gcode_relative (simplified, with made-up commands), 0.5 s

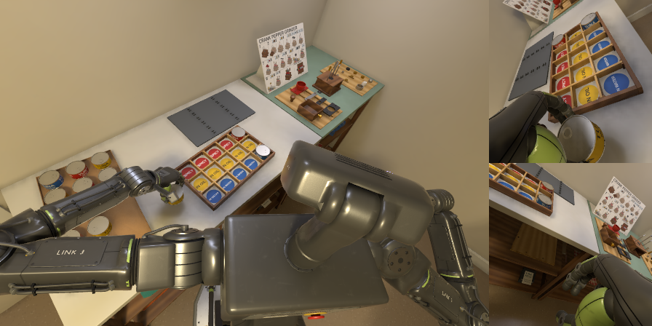R 275 -398 145, 7 5 -100, 92 38 9, 28, tips 15 25 124, 24 68 125, 6 69 125, -10 40 66, -22 39 59. L 328 304 107, -2 1 -100, -87 49 2, 59, tips 15 -8 124, 24 -83 125, 6 -82 125, -10 -42 56, -22 -41 51. Base. Camera -90 165 851, 59 -14 -80, -7 -99 12

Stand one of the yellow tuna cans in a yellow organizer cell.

T1 G91 G1 X1.2 Y-0.2 Z-0.4 A0.0 B0.0 C0.0 S28.4
T2 G91 G1 X97.0 Y-95.6 Z-0.9 A-0.2 B-0.1 C2.0 S44.2
T2 M100 (thumb) -1.2 0.7 -0.1
T2 M100 (ring) 0.5 -1.5 -1.4
